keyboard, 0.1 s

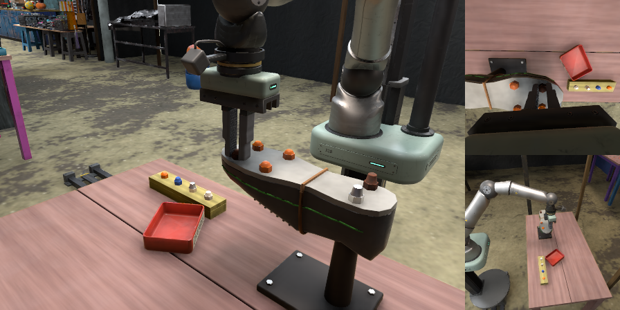R 11 215 516, 0 100 0, -82 0 58, 15. Base. Camera 430, 1 40 92, 100 -2 0

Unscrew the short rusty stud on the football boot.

> q1 x15
